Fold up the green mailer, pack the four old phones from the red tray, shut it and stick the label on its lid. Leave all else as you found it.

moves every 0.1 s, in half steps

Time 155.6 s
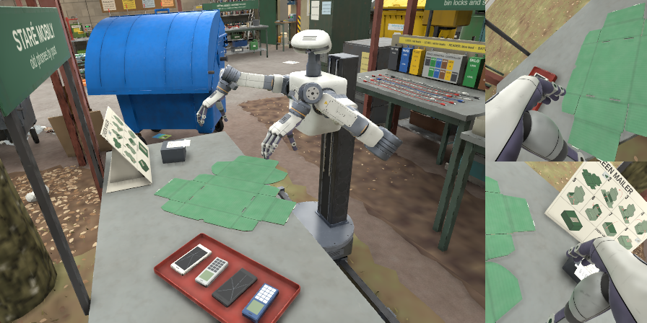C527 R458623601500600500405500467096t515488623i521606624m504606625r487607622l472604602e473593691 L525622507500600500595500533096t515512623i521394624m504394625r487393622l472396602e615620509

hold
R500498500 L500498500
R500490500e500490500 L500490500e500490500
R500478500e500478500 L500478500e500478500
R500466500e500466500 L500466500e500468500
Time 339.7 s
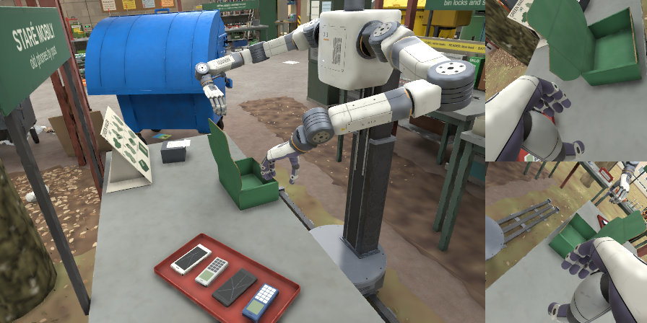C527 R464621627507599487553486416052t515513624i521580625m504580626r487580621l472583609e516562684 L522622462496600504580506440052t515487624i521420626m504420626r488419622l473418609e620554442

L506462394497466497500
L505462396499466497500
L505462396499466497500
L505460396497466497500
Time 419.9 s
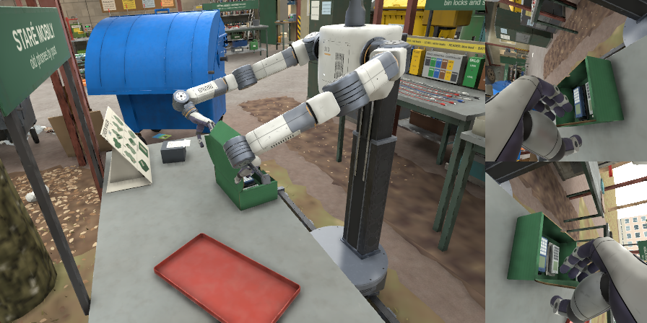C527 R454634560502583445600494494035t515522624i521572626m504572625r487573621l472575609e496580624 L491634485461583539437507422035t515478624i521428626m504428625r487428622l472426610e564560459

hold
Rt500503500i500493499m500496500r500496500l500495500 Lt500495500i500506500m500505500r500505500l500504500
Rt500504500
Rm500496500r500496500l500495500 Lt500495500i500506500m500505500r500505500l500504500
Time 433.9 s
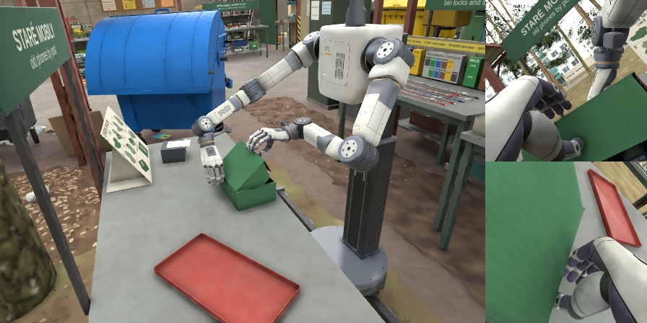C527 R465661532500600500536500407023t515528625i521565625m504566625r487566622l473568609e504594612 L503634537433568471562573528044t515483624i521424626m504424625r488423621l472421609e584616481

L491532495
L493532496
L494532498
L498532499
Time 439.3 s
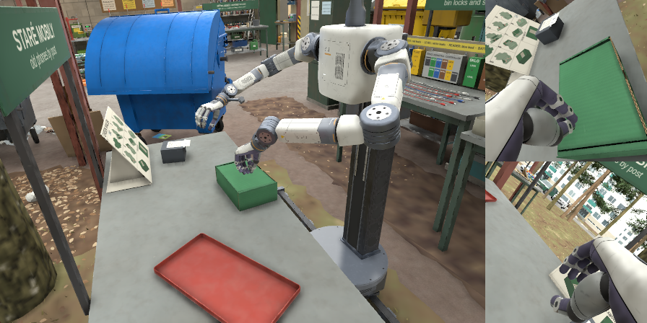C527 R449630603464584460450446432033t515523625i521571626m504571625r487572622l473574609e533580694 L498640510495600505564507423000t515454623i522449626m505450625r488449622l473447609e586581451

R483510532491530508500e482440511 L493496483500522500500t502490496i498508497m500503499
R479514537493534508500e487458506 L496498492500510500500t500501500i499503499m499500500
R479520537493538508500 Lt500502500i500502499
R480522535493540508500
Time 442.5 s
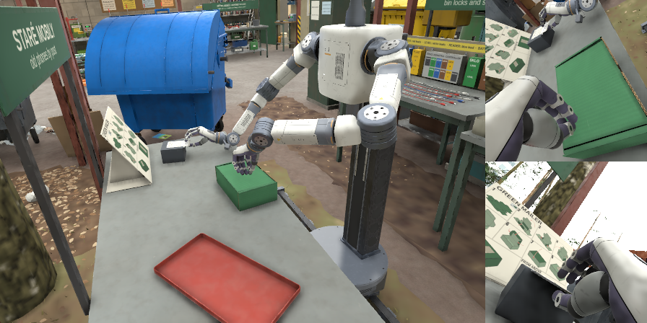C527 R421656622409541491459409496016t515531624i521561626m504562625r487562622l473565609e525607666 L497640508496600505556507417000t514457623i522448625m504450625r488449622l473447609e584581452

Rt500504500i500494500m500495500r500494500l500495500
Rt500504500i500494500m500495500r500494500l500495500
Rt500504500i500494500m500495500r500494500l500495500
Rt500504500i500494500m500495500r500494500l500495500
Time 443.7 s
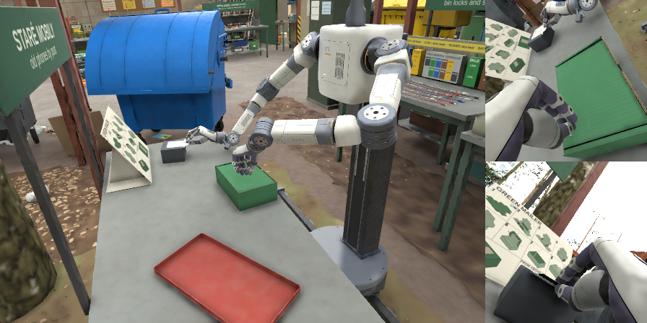C527 R422655622409541491460409495000t515540624i521550626m505551624r487550623l473549609e525606666 L497640507496600505556507417000t514457623i522448625m504450625r488449622l473447609e584581452

R527472503e506478538 L468504489
R535456503m500492496e512470551 L477502492
R528436505i498479490e512464553
R518420502t504527486m500490495e507458549 L500498500500498500500
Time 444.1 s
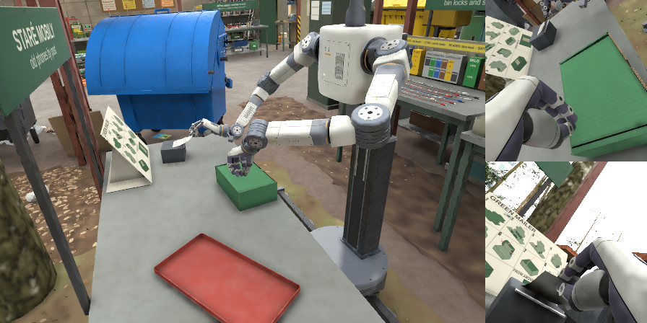C527 R427646623409541491459409496000t515543623i521551626m505552625r488543620l473549609e527600675 L493640506496600505556507417000t514457623i522448625m504450625r488449622l473447609e581582454

R511416498e504456544
R515414486499498502500e504456539
R527424471499496502500
R546448450499494502500
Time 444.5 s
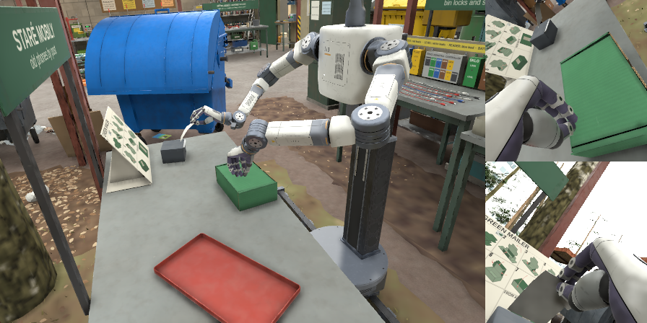C527 R432627618409540489460409495000t515543623i522551626m504552625r488543620l473549609e528592684 L493641506496600505557507418000t514457623i522448625m504450625r488449622l473447609e581582454

R560474429499492502500
R565494419499490502500
R566502417500490500500
R567508415500490500500e500530475
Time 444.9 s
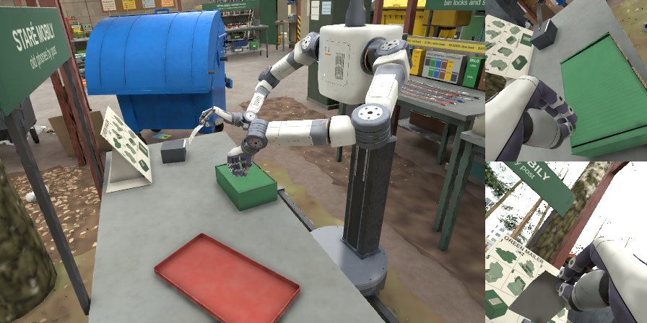C527 R447626601410540483460408492000t515543623i522551626m504552625r488543620l473549609e529595682 L493640506496600505557507418000t514457623i522448625m504450625r488449622l473447609e581582454

R566508417499490502500e498534470
R568506417499490502500e501538466
R568506417499490502500e504540463
R566506417499490502500e503540459
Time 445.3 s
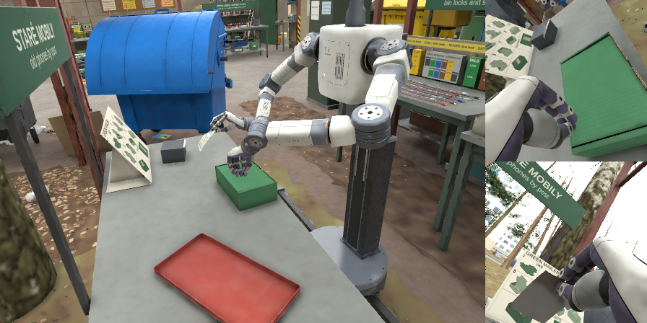C527 R459627586411539478462408490000t515543623i522551626m504552625r488543620l473549609e529603675 L493640506496600505557507418000t514457623i522448625m504450625r488449622l473447609e581582454

R569508415500490500500e505542455
R569508415500490500500e506542451
R566506417500490500500e507542448
R566506417499490502500t505526487i497477489m501489494e510542446
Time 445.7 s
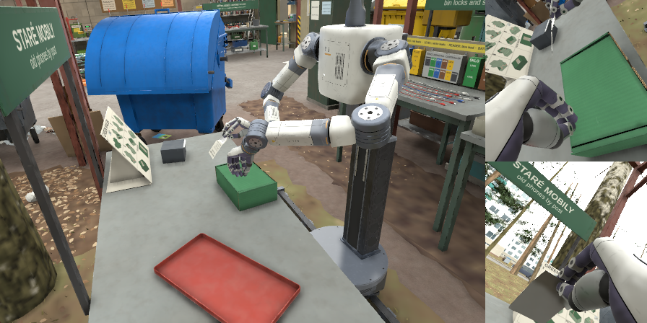C527 R476629565412539471463408488000t515543623i522551626m504552625r488543620l473549609e531612665 L493641506496600505557507418000t514457623i522448625m504450625r488449622l473447609e581582454

R568506417499490502500e511540442
R569506415499490502500e512538439
R566506417500490500500e515536437
R566508417500490500500e518534434
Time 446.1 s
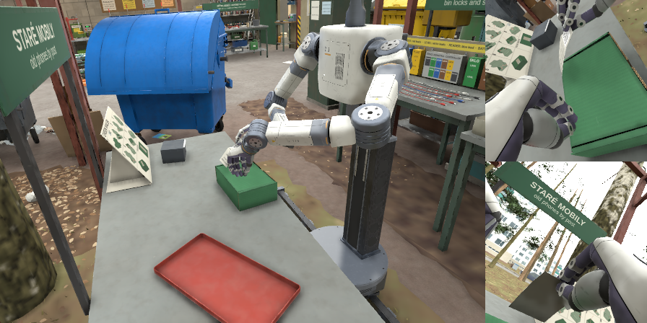C527 R490630548414538465465407485000t515542623i521551626m506552625r488543620l473549609e533620652 L493640506496600505557507418000t514457623i522448625m504450625r488449622l473447609e581582454

R562506422500492500500e517528438
R540504450500494500500
hold
hold
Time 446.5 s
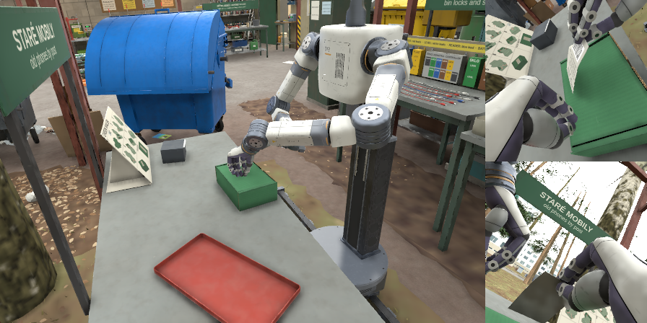C527 R498631539416538462466407484000t515542623i521551626m506552625r488543620l473549609e536624643 L493641506496600505557507418000t514457623i522448625m504450625r488449622l473447609e581582454

hold
hold
R489522494
R482542492 L498502506
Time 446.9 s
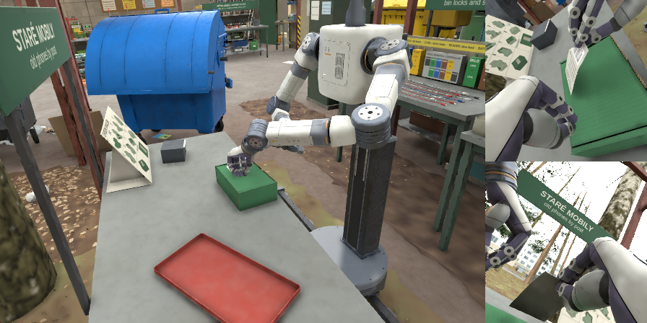C527 R496634538416538462466407484000t515542623i521551626m506552625r488543620l473549609e536624643 L493640506496600505557507418000t514457623i522448625m504450625r488449622l473447609e581582454

R491546495 L485508539
R505542504 L468514576
R514538509 L461516597e440510545
R518534510 L462518595e441508550
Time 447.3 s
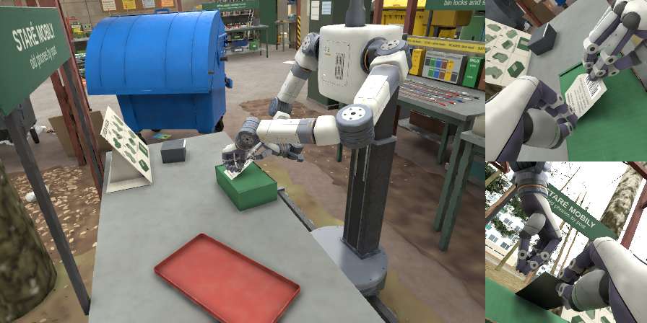C527 R497642539416538462466407484000t515542623i521551626m506552625r488543620l473549609e538626642 L486643522496600505557507418000t514457623i522448625m504450625r488449622l473447609e573584460

R519532506 L470526576e455514546
R517530506m499488493 L479534556e467518542
R509520503 L489544528
R504508501 L495542509
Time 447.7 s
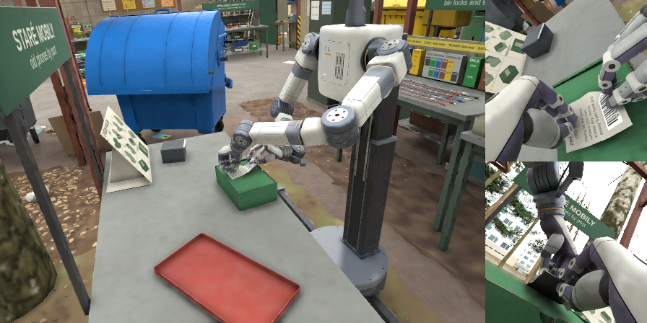C527 R500647540416538462466407485000t515542623i521551626m501551624r488543620l473549609e541627642 L482651531497600505557506418000t514457623i522448625m504450625r488449622l473447609e565587469

Rt506527487m503492496 L500528500
L500510500
Lt501486494i499509497m500503498
Rm502491495 Lt503474487i498515493m500506496
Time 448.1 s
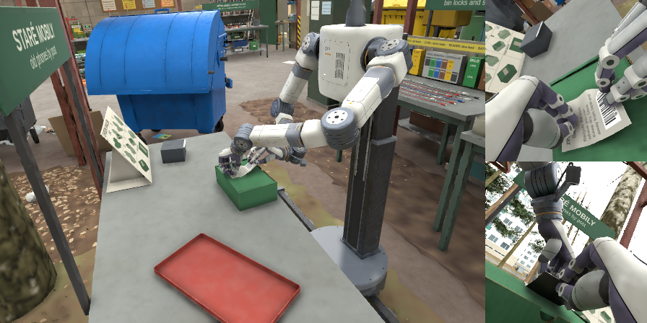C527 R500647540416538462466407484000t515542623i521551626m503552625r488543620l473549609e541627641 L482653532496600505557507418000t514456622i523449625m504451624r488449622l473447609e565589470

Rt504520491i498483492m502493496 Lt505468483i497519491m501508495
Rt501507498i499494498m501497499 Li496517492m501508496
Rt500499500i499501500m499501500r500501500l500501500 Lt504477487i495512494
Rt500497500i500503500m499503500r500504500l500504500 Li497516492
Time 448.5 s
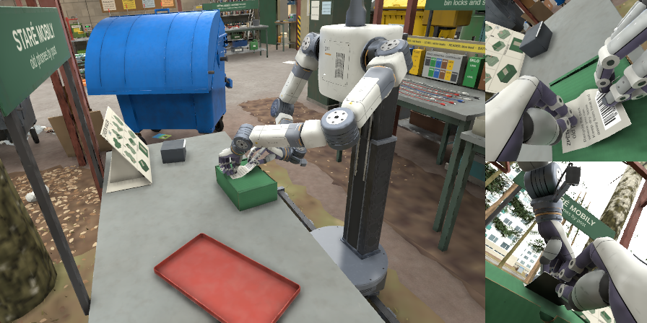C527 R500647540416538462466407484000t515540624i521552626m503553625r488543619l473549609e541627642 L482653532496600506557507418000t514448620i521452625m504450624r488449622l473447609e565589470

Rt500495499i500508501m499505499r499506500l499505500
Rt500489500i500514499m500510500r499513501l499513500
R498500499t500488500m501508500r500511501
Rt500489501i500509499m501505501r500509501 Lt504481489i498514494m500507497
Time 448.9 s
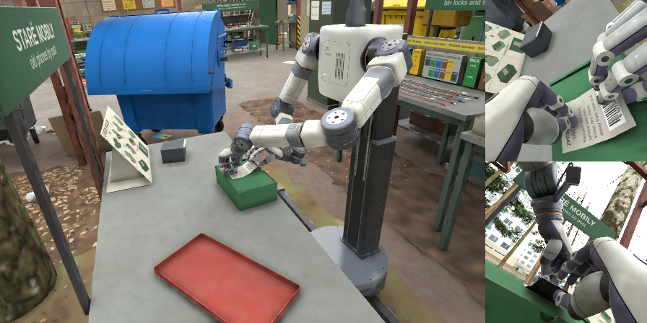C527 R500647540416538462466407484018t515529623i521563625m503562625r488556620l472561609e541627642 L482653532496600506557507418000t514447620i521452624m504450624r488449622l473447609e565589470

Rt500493501i500502500r500508501l501505500 Lt502489493i499509496m500505498
Rt500496501r500506501 Lt501497498i500505499m500502500
Rl500502500 Lt500505500i501500500m500500501
Rt500500501 Lt499507501i501497501m500499501
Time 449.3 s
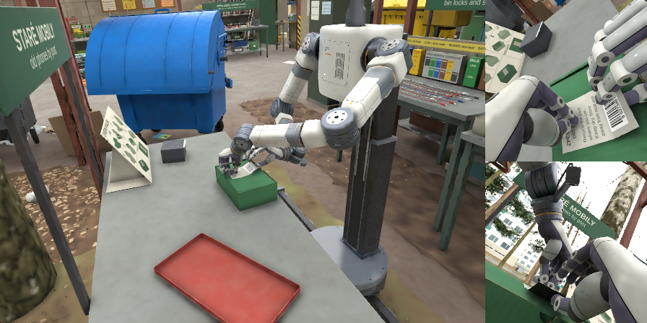C527 R500647540416538462466407484024t515524624i521563626m503562625r488562621l473565609e541627642 L482653532496600506557507418000t514449620i523452625m503451624r488449622l473447609e565589470

Rt500501501m501500500
Rt500502500r500501500 Lt498506501m500498502
Rt500502500 Li501497501
Rt500503500 Lt498506501
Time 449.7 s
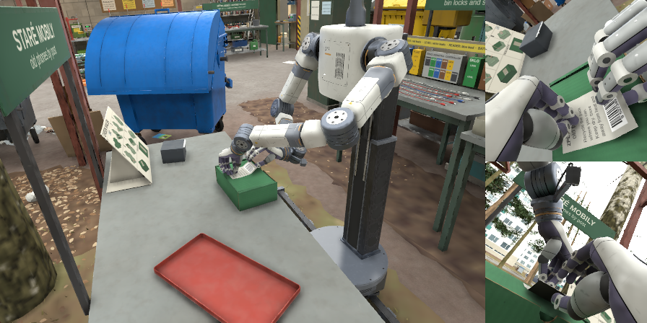C527 R500647540416538462466407484021t515526625i521563626m504563625r488563621l472565609e541627642 L482653532496600506557507418000t514451619i523452625m503452624r488449622l473447609e565589470

Rt500503500 Li502497502
R500500500 Lt497506501
R506500502t500502499 Li502496502m499497502
R513500504
